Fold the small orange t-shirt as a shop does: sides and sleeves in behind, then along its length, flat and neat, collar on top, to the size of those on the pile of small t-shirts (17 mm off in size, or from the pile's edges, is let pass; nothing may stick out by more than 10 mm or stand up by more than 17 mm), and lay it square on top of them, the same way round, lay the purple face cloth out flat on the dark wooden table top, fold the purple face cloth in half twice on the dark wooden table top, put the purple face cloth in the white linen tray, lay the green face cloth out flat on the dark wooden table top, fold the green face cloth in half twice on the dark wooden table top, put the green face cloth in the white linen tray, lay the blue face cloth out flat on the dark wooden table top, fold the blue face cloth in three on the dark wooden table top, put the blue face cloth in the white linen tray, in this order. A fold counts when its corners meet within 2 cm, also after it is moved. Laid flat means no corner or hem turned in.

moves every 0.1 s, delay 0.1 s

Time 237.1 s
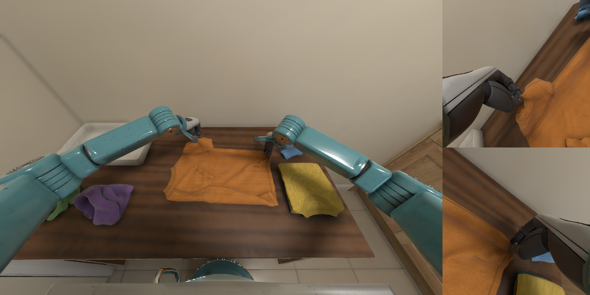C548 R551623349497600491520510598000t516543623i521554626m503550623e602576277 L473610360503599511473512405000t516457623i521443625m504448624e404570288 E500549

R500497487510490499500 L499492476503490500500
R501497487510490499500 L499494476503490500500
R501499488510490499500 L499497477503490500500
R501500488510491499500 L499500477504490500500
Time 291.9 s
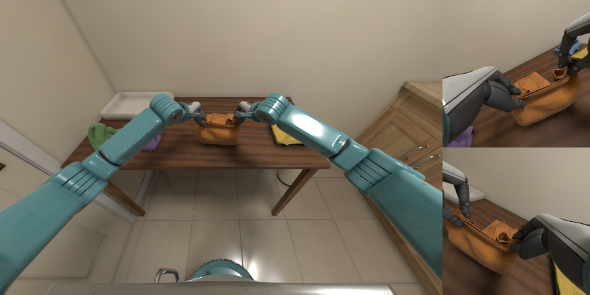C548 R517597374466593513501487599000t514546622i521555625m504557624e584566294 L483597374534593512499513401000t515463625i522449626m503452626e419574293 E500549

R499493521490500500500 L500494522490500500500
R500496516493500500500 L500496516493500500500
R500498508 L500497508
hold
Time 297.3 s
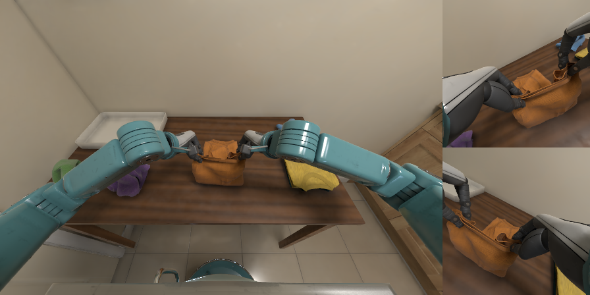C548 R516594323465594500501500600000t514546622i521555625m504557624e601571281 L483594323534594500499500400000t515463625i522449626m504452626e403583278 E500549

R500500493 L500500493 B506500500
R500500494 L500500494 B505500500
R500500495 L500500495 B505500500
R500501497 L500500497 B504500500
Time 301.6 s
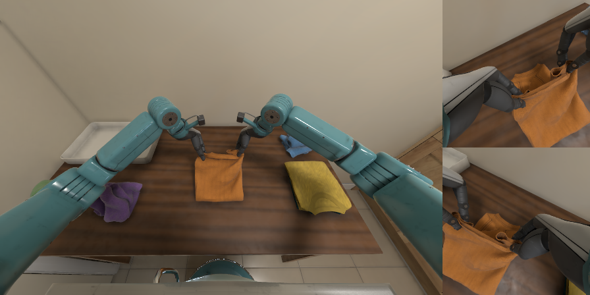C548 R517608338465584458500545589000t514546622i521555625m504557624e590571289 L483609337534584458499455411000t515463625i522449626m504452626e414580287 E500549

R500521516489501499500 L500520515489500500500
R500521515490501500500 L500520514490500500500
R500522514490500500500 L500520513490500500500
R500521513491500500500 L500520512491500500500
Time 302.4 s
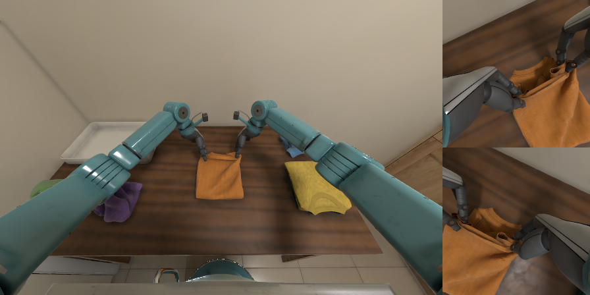C548 R517623347465570437500567574000t514546622i521555625m504557624e571569296 L484623345534570437499433426000t515463625i522449626m504452626e430575294 E500549

hold
hold
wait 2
L499500499
hold
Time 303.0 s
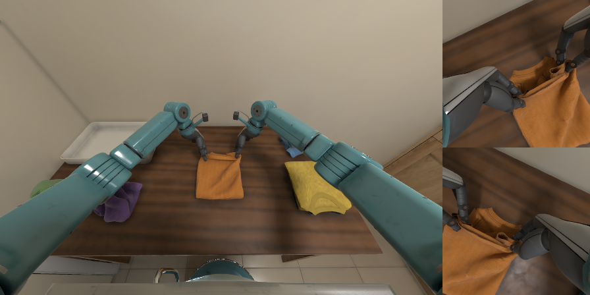C548 R517623347465570438500566575000t514546622i521555625m504557624e571569296 L484623345534570437499433426000t515463625i522449626m504452626e430576294 E500549

hold
hold
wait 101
R500501502 L500501502
R499502505 L499502504501500500500
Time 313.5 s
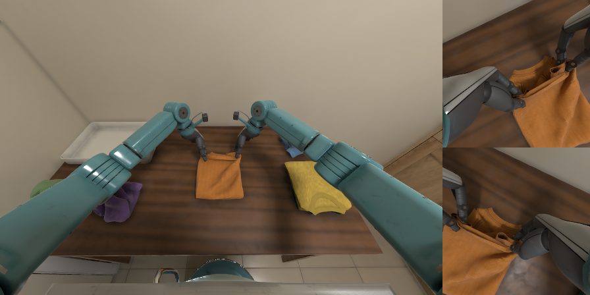C548 R517623348465570438500566575000t514546622i521555625m504557624e570569296 L483623345534570437499433426000t515463625i522450626m504452626e430575294 E500549

R498503507501500499500 L498503507
R497504508 L497505508502500501500
R497506508502500500500 L497506508502499501500
R497507507502500500500 L498506507503499500500
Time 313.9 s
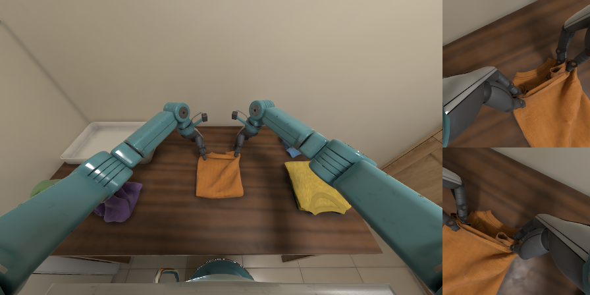C548 R516625351466571439500565576000t514546622i521555625m504557624e566568297 L482625348534572439500435424000t515463625i522450626m504452626e431575295 E500549

R498508506503500500500 L498507507503500500500
R497508505503501500500 L498508506503500500500
R499508503502501500500 L499508504
R499506502502500500500 L499506502501500500500
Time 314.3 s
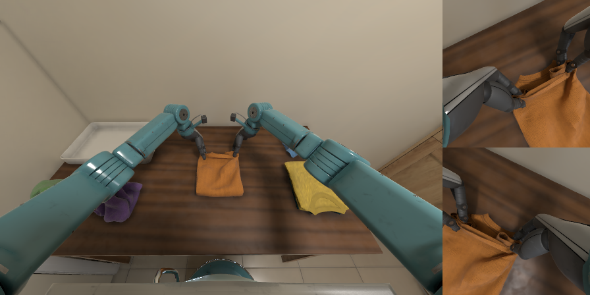C548 R515628353465573441501563578000t514546622i521555625m504557624e564568297 L482628351534574441500438422000t515463625i522450626m504452626e432575295 E500549

L499504501
hold
L500500500
hold
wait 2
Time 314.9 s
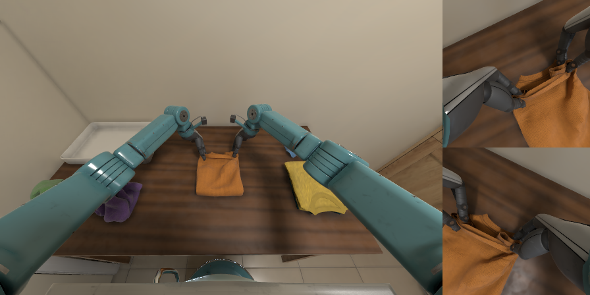C548 R515629353465574442501562579000t514546622i521555625m504557624e564569297 L482629351534574442500438421000t515463625i522450626m504452626e432575295 E500549

R500500499t506528484 Li496528485
R500499498t504520490i498482492m500492497 L500499499t504466484i497521489m501509494
R500498498t502501499i499496497m500499499 L500498497501501500500t501486495i499503498m500498498
R500498497t502491503i501502500m500501501 L500498496t500494498i499499499m500496499
R500498497t503483503i503509500m501507501 L500498496500500500500t500502499i499493499m500491499
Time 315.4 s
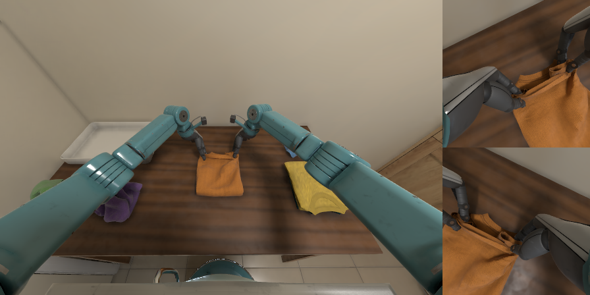C548 R515629353465574442501562579000t513545622i519556625m504558625e565569297 L482629350533574442499439421000t515462625i521447626m504449625e431575294 E500549

R500497497t503487503i502505501m500503501 L500497497t500500499i500497499m500495500
R500497497t501488501i501508500m500507500 L500497498t500506500i500492499m500490500
R500497498t500498500i500501500m500501500 L500497499t500504500i500496500m500496500
R500498502503500500500t499495500i499506500m500506500 L500498502503500500500t500508500i500493500m500493500
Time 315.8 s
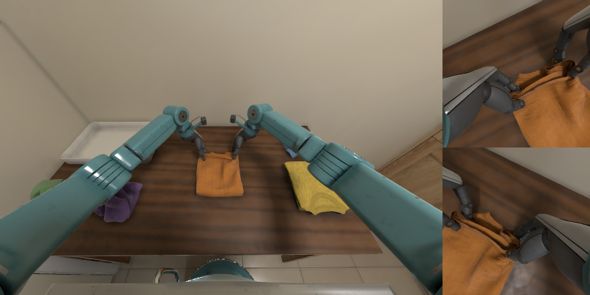C548 R515628351465574442501562579021t516528625i522564625m504564625e567570296 L482628349534574442499439421012t515466624i521439625m504439625e430576294 E500549

R500499505506500500500t499494500i499507500m500507500 L500498505506500500500t500511500i500490500m500490500
R500500507508500500500i500506500 L500500507508500500500t500510500i500491500
R500500508509500500500 L500501508509500500500
R500500509509500500500e509500498 L500501509509500500500
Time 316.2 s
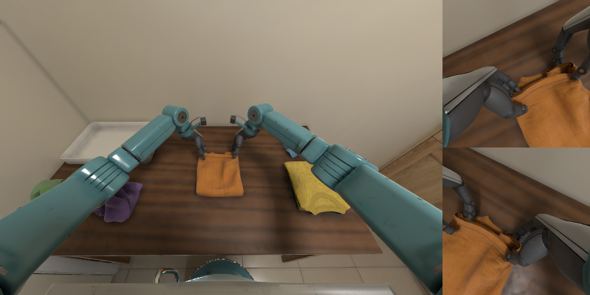C548 R515627354466580450501553585032t515523625i521570625m504571625e570571295 L482628352534580450499447415032t515476624i521430625m504429625e428578292 E500549

R500500510510500500500 L500500510510500500500
R500499510510500501500 L500499510510500500500
R500498509510500500500 L500497509510500500500
R500492508511500500500 L500492507510500500500
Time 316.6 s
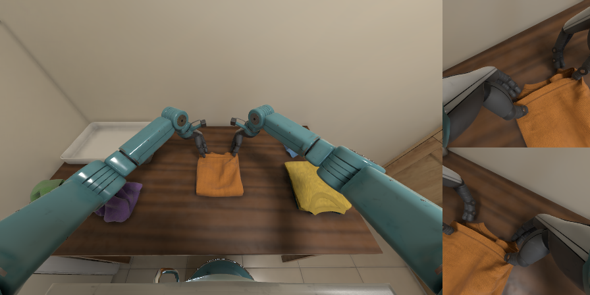C548 R515627359466586462501541591033t515523625i521571625m504571625e573572294 L482627357534586462499460408033t515477624i521429625m504429625e425579291 E500549

R499486506512500500500 L500486506512500500500e486501496
R500479502513500500500 L500479503513500500500
R500474499513500500500 L500474499513500500500
R500476497512500501500 L500476496512500500500
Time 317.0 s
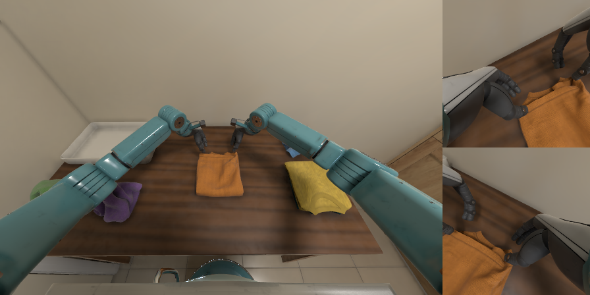C548 R515619361466592479501523597033t515523625i521571625m504571625e580572292 L482619359534592478499477403033t515477624i521429625m504429625e419580289 E500549

R500482496510500501500 L500482496510500500500
R500490497 L500491497506500499500
L500496499
R500500500500500500500 L500500500500500500500
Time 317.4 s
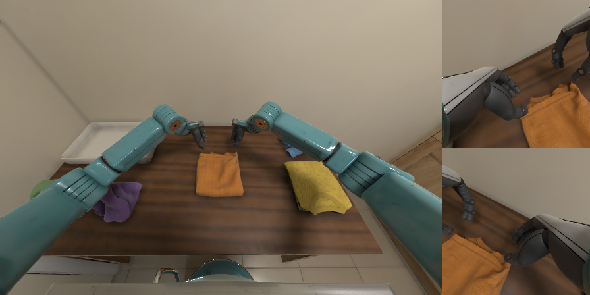C548 R515614360465593487501514599033t515523625i521571625m504571625e584572291 L482614358534593487499487401033t515477624i521429625m504429625e415581287 E500549

hold
hold
B497500500
B488500500
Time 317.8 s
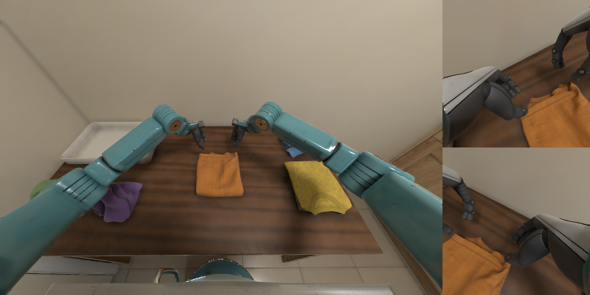C548 R515615360466593487501514599033t515523625i521571625m504571625e585572291 L482614358534593487499487401033t515477624i521429625m504429625e416581287 E500549

B476500500
L500498498 B463501500
B453501500
B445501500
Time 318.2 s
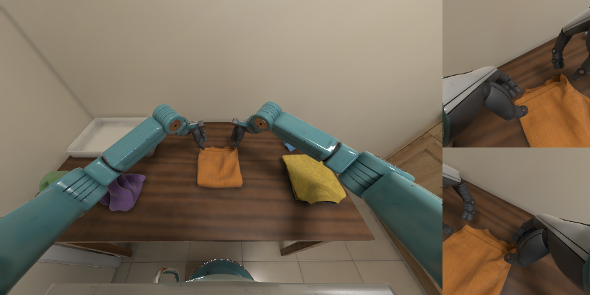C548 R515615360466593487501514599033t515523625i521571625m504571625e585572290 L482614358534593487499486401033t515477624i521429625m504429625e416580287 E500549

B440501501
B437501501
B437501500
B440500500
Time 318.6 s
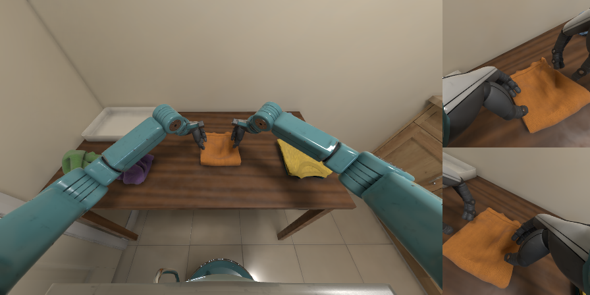C548 R515614360466593487501514599033t515523625i521571625m504571625e585572294 L482614358534593487499486401033t515477624i521429625m504429625e416580291 E500549

B445500500
B453501500
B463501500
B475500500
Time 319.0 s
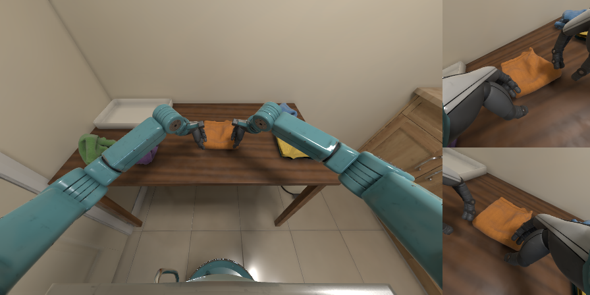C548 R515614360466593487501514599033t515523625i521571625m504571625e585572291 L482614358534593487499487401033t515477624i521429625m504429625e416581288 E500549

R500501502 B488500500
hold
hold
hold
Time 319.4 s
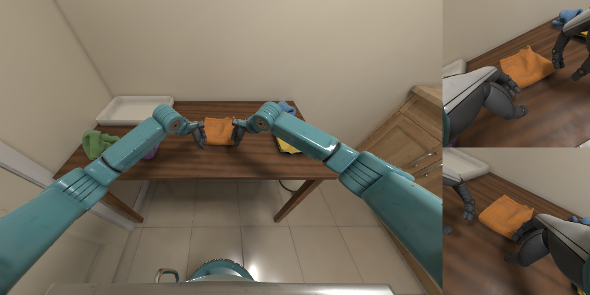C548 R515615360466593487501514599033t515523625i521571625m504571625e585572290 L482615358534593487499486401033t515477624i521429625m504429625e416580287 E500549

hold
hold
hold
R500500501t500503500m500499500 L500500501t500499500i500499500
R500500505502500500500t500507500i500494500m500493500 L501500506502500500500t500494500i500505500m500505500
